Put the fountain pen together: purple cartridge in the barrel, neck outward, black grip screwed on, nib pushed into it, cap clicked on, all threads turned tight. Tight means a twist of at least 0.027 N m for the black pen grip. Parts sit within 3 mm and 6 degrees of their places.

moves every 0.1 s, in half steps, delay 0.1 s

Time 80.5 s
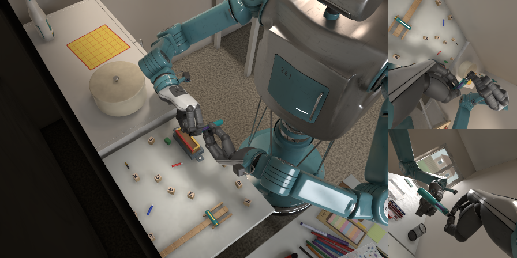C558 R496680356510577437551441437000t518535606i519556608m506544563e478689462 L509682364449491585528404507008t517464624i525441625m507441625e606690315

R501498498553516534500 L501486503447486466500
R502500496553516534500 L500486504448484464500
R503500497551516534500 L500488506450484465500
R503498499544514531500 L498490506456486471500
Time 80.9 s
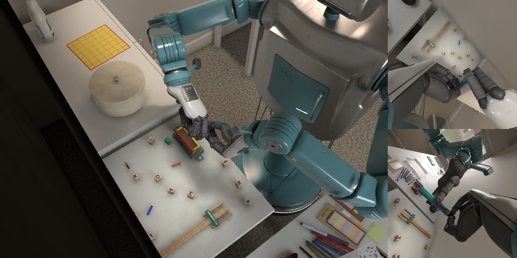C558 R496681357483594471552483416000t518535606i519556608m506544563e477671449 L509681364443536574501411545008t517464624i525441625m507441625e595670315

R501498498534510522500 L498492504466490478500
R501500498521506513500 L499496502480494485500
R500500500
hold
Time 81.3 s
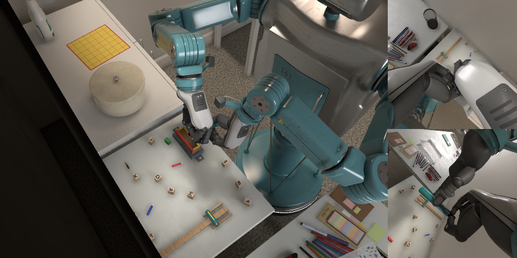C558 R495680358469595493547509412000t518535606i519556608m506544563e479664442 L509681364445558560486423562008t517464624i525441625m508441625e588662319

hold
hold
R500500500498498499500t500503499i500497498 L500500500502500501500
R500500500494498498500t501500500i500499500 L500500500505502504500
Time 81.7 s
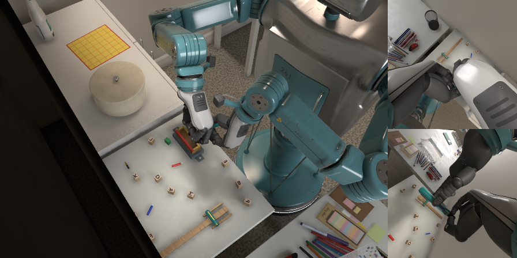C558 R495680358469595492547508412000t518535606i519556608m506544563e479664443 L508681365445558560487423562008t517464624i525441625m508441625e588662319

R500500500488496493500t500499500i500501500 L501502498511504509500
R499498502478494485500t500498500i500502500 L502506496522506515500
R499500502465488475500t499497500i500502500 L502508496536510523500
R499502502453486468500t500497500i500503499e487570568 L500510496548514530500
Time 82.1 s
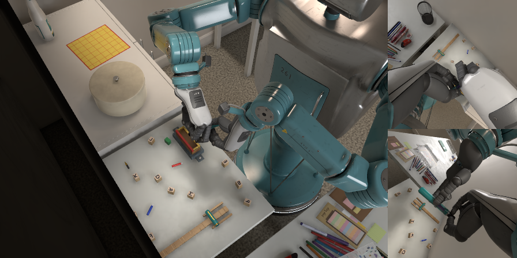C558 R496680357479595476551489415004t518533606i519558608m506544563e477671449 L508681365443542571498413549008t517464624i525441625m507441625e594670316

R498502504449484466500i500505500m500499503 L500512496553516534500
R498500504447484466500t500499500i499504500m500499505 L500512496553516534500
R497502503448484464500m500499507 L499512497552516536500
R497502503448484464500m500500506 L497514497552516536500
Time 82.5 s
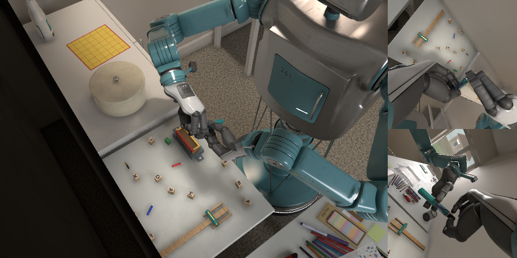C558 R496680357506581441552447433007t518531606i518563608m506543568e478688462 L508682365447497585525404512008t517464624i525441625m507441625e605689315

R497502501448484464500m500500506 L496514498553514534500
R497504501447484466500 L496512500551514534500
R497504501449486466500 L495512502552514536500
R497504501449486466500 L494512504552516536500
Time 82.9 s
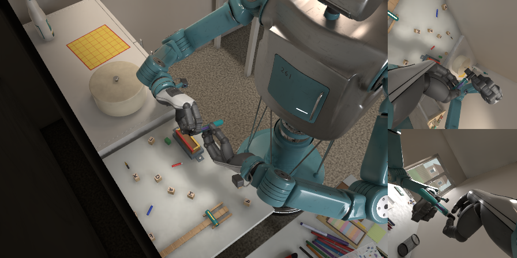C558 R497679357531549418540416464007t518531606i518563608m506543573e488708463 L508682364462454580547416473008t517464624i525441625m507441625e607708325

R498504499447484466500m500500501 L493512506552516536500
R498506499447484466500 L493510508550516535500
R500504500447484466500 L493508508551516534500
R501504498449486466500 L494506509551514534500
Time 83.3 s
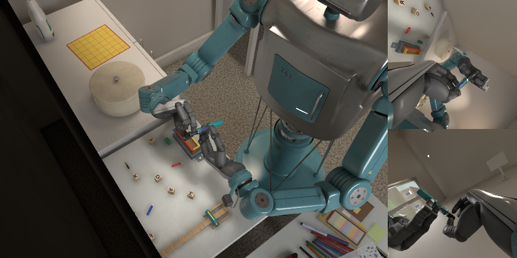C558 R497678357547506412518402504007t518531606i518563608m506543574e505722450 L508683364487420559559446440008t517464624i525441625m507441625e599720341

R501504498456488471500 L494504509544512529500
R503502499466490478500 L494504509534510522500
R503500499481494488500 L496502505518506514500
L499500502
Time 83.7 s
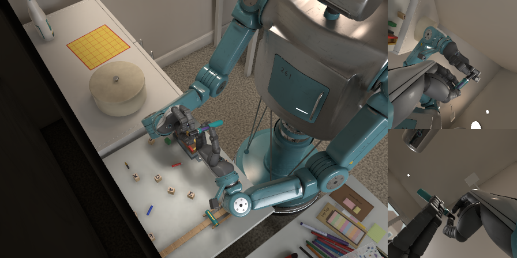C558 R497677357552476418501404529007t518531606i518563608m506543574e514723440 L507684365504407537561473426008t517464624i525441625m507441625e590721352

hold
L500500500500500500500
L500500500
Rt500505501i500495500
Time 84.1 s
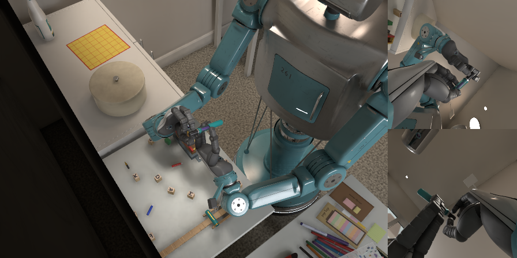C558 R497677357552476418501404529007t518531606i518563608m506543574e514723440 L507683365505407537561474425008t517464624i525441625m507441625e590721353

hold
Rt500504500i501494499
Rt500502500i501494500
Rt500498499i500498499
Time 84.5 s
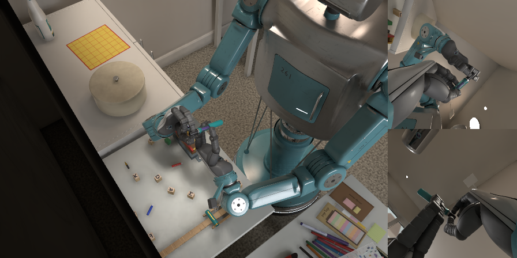C558 R497677357552476418501404529001t518534607i519557608m506543574e513723440 L507683365505407537561474425008t517464624i525441625m507441625e590721352

Rt500501498i500498498m500500498
Rt501504497i501496497m500500497
Rm500500497
R500498500506502502500t501506498i501495498m500500497 L501500498495498496500
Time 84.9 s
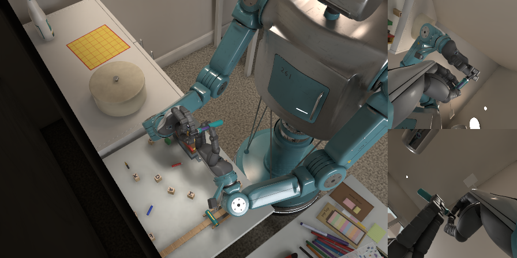C558 R497677357552476418501404529000t518534606i519556607m506543572e513723440 L507683365505407537561473425008t517464624i525441625m507441625e590721352

R500498500515504510500m500500497e480502529 L502498496485496490500
R502498501529508520500m500500497 L504498495470492479500
R502496501543512528500i500494498m500500497 L507496494457488472500
R502496501549514533500m500500497 L507494492451484467500e559474418
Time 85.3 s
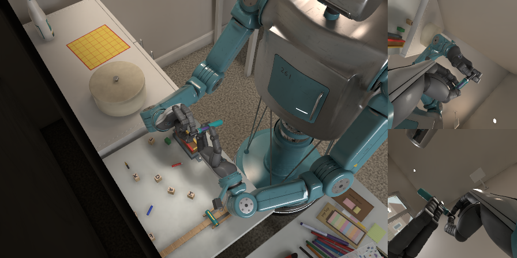C558 R497678356549499413515402509000t518535606i519556608m506543568e507723448 L508683365491416554560452436008t517464624i525441625m508441625e597721344

R502496501551516534500 L507492492447484466500e555458412
R502496501553516534500i501495497m500500497 L507492494447484466500
R503496499553516534500 L507490494448486464500
R503496499553514534500 L506488496448486464500
